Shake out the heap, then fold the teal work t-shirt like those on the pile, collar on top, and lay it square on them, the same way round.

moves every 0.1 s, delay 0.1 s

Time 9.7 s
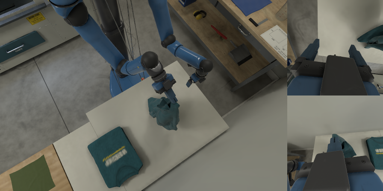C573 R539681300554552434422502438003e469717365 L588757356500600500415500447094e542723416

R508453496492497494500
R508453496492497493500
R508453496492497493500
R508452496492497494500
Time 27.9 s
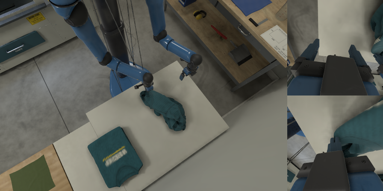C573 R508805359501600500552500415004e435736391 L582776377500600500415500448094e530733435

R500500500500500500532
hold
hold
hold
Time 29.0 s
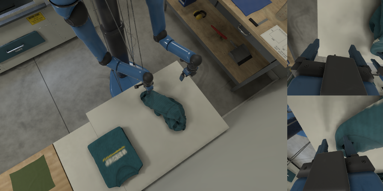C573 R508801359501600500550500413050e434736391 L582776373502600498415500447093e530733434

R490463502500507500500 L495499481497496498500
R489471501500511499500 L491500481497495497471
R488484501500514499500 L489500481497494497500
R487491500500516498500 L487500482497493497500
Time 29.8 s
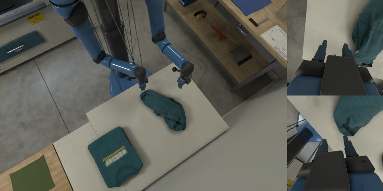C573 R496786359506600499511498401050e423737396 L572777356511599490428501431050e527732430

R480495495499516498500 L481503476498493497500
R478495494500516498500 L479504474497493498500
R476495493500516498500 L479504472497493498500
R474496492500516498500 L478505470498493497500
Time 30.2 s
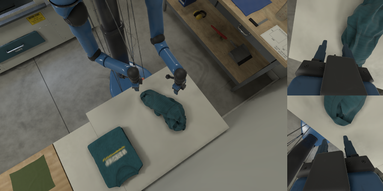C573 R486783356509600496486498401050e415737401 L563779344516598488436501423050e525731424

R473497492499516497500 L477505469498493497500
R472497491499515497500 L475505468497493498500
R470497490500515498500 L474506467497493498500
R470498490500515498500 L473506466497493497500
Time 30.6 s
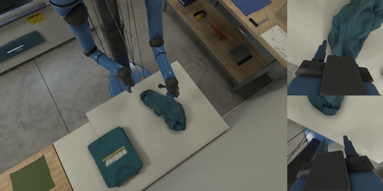C573 R474782352512599494463499407050e408735409 L552782330521597488445501417050e522727415

R470499490499515498500 L473506465498493497500
R468499490499515498500 L473506465498493498500
R469499490500514498500 L474506467497494498500
R476499492500510499500 L478505474498496499500
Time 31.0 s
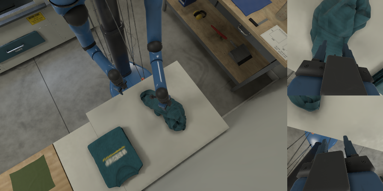C573 R460781347514599491443500418050e407733418 L540785314527595487454501411050e518720401

R483500494499507500500 L484503481499497499500
R491500497499504500500 L493501490
L498500498
hold
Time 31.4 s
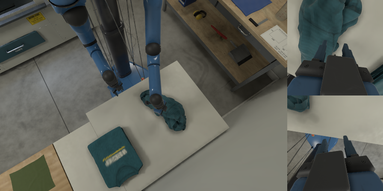C573 R455782346514598489437500422050e408732421 L536786309528595487457501410050e516715395

hold
hold
hold
R500500499
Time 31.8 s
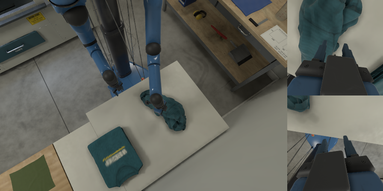C573 R455781346514598489437500422050e408732421 L536786309528595487457500410050e516715395

hold
hold
hold
L502504500
L503510499
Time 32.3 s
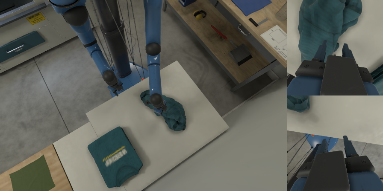C573 R455782346514598489437500422050e408732421 L536786309528595487457500410050e516715395

L504516498
L506520498
L506522498
L506521498
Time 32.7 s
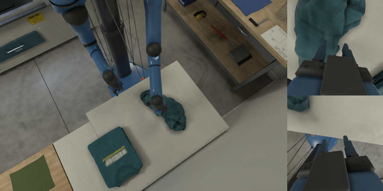C573 R455781346514598489438500422050e408732421 L539794308528595487457501410050e517711390

L505516499
L503511500
L501506500
hold
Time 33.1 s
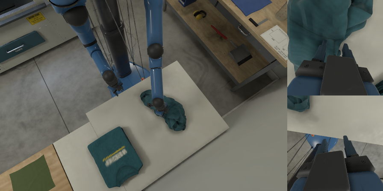C573 R455782346514598489438500422050e408732421 L540801308528595487457500410050e518704384

hold
hold
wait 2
L500500500500500500460
L500500500500500500460
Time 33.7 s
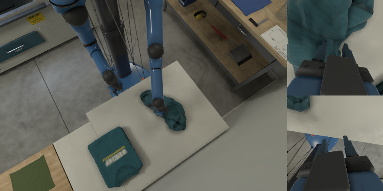C573 R455781346514598489438500422050e408732421 L540801308528595487457500410050e518704384

L500499500500500500460
hold
L500500501500500500460
L500500500499500500490
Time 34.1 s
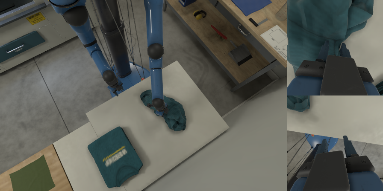C573 R455782346514598489438500422050e408732421 L540801308528595487457500410030e518704384

L500500500500500500492
L500500501500500500495
hold
hold
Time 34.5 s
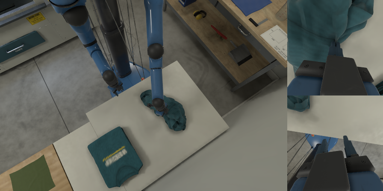C573 R455781346514598489437500422050e408732421 L540801308528595486457500410003e518705385

hold
hold
hold
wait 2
L500491500499499500500
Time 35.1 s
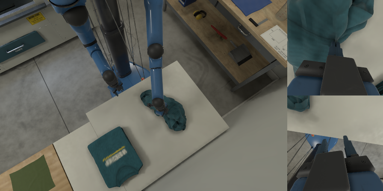C573 R455782346514598489438500422050e408732421 L540801308528595486457500410003e518705385

L501482501498498501500
R500499500 L501474504497497501500
L502465505496496501500
L502459505495496501500
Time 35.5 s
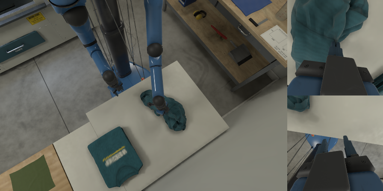C573 R455781345514598489438500422050e408733421 L541792309527595484460496408003e518717397

L502456504495495501500
L502455504494495501500
L502454503491494502500
L503453503488493502500
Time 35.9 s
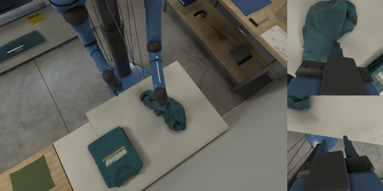C573 R455781345514598489438500422050e408733421 L542772311527593477467486407003e518722405

L503452503487493502500
L504452503487494502500
L504453503486494502500
L504453503486493502500
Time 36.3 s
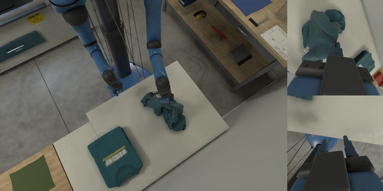C573 R455781346514598489438500422050e408733421 L543751312527588461477467409003e518726411

L504453503486493502500
L504452502486493502500
L504452502486493502500
L504452503487493502500
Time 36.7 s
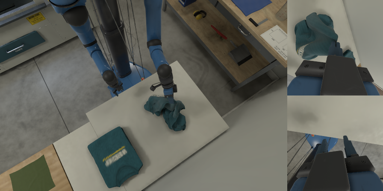C573 R455781345514598489438500422050e408733421 L545730313529579446488447416003e519726412

L504453503487494502500
L503452502487495501500
L503452501488496501500
L503452501489498501500
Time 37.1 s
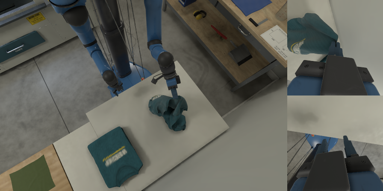C573 R455781346514598489438500422050e408733421 L546709315532568434496431428003e519725409

L503452501490499501500
R500500500 L503452501491500501500
L503452502491500501500
L502452502490500501500
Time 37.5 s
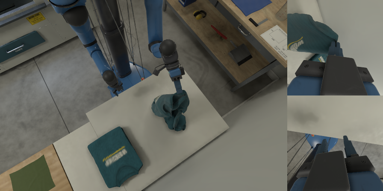C573 R455781345514598489438500422050e408732421 L547690315532559426498422437003e521721403

L502452501490501501500
L503452501491501500500
L503452502491500500500
L502451501491500501500
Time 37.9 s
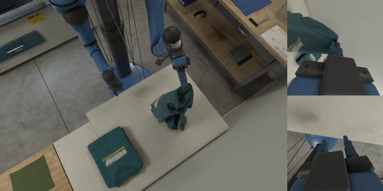C573 R455781345514598489438500422050e408733421 L549666316531547417499413450003e525712392

L502451501491500501500
L503452501490500501500
L503452501490501501500
L503451501490501501500
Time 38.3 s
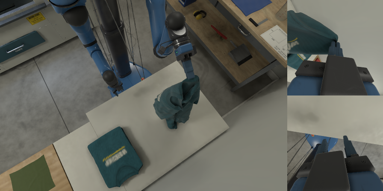C573 R455781345514598489438500422050e408733421 L550645316530535411500407463003e529701383

L502451501491500501500
L503451501491500500500
L502451501490500500500
L502451500490500501500
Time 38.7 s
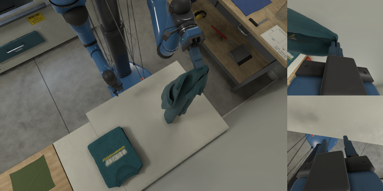C573 R455781345514598489438500422050e408733421 L551623316529523407501403476003e533688376

L502451500490500501500
L502456501491501501500
L502466501493501500500
L501478500496500500500
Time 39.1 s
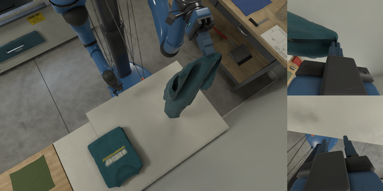C573 R455781345514598489438500422050e408733421 L552605316528512405502401488003e536678372

L500490500
L500497500499500500500
hold
hold
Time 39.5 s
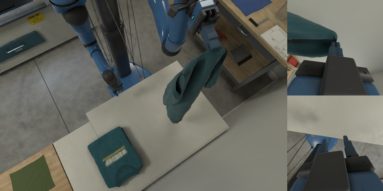C573 R455781345514598489438500422050e408733421 L552599316528509404502400491003e536674371

hold
hold
L500499502
hold
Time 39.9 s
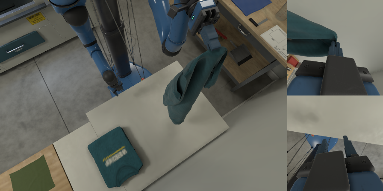C573 R455781345514598489438500422050e408733421 L552599316528509404502400491003e537674371

hold
hold
hold
hold
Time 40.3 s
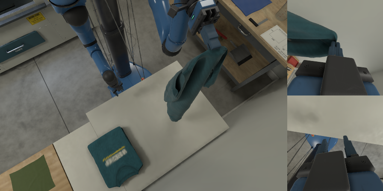C573 R455781345514598489438500422050e408733421 L553599317528509404502400491003e537674371

hold
hold
hold
hold
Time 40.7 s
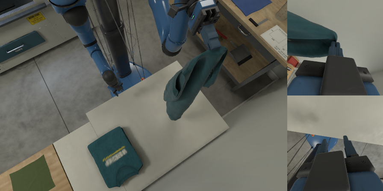C573 R455781345514598489438500422050e408733421 L553599317528509404502400491003e537674371

hold
hold
hold
hold
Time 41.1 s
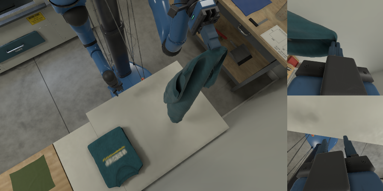C573 R455781345514598489438500422050e408733421 L553599316528509404502400491003e537674371

hold
hold
hold
hold
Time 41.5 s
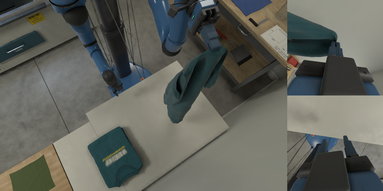C573 R455781345514598489438500422050e408733421 L553599316528509404502400491003e537674371

hold
hold
hold
hold
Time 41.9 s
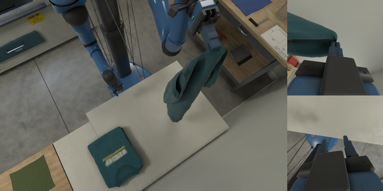C573 R455781345514598489438500422050e408733421 L553599316528509404502400491003e537674371

hold
hold
hold
hold
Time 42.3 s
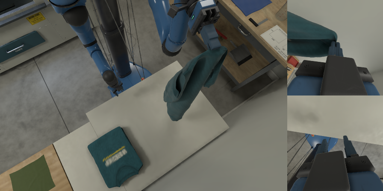C573 R455781345514598489438500422050e408733421 L553599317528509404502400491003e537674371

hold
hold
hold
hold
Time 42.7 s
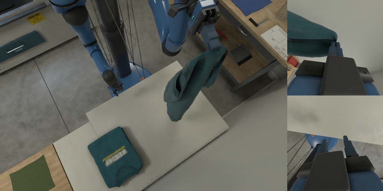C573 R455781345514598489438500422050e408733421 L553599317528509404502400491003e537674371

hold
hold
hold
hold
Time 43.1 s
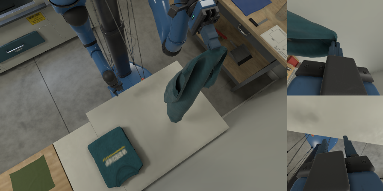C573 R455781345514598489438500422050e408733421 L553599316528509404502400491003e537674371

hold
hold
hold
hold
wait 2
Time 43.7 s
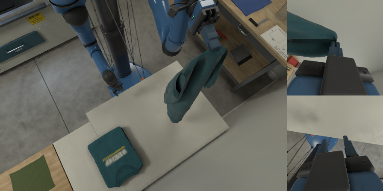C573 R455781345514598489438500422050e408733421 L553599316528509404502400491003e537674371

hold
hold
hold
hold
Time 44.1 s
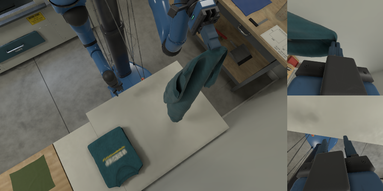C573 R455781345514598489438500422050e408733421 L553599317528509404502400491003e537674371

hold
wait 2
R501498496499499498525 L500500499499503500500
R503496491498497496500 L500500497499506500500
R506494486497495495500 L501501496500510500500
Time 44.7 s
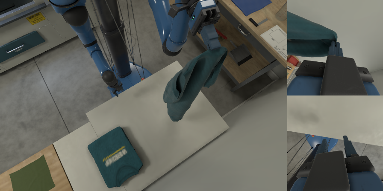C573 R456781343517598488439501421050e409733421 L552600316524509403502400492003e539674371

R508492483496494493500 L502501495500513500500
R509489481496493492500 L502502494499515500500
R509488481496493492500 L502502495499515500500
R509488482496494492500 L501502495500515500500
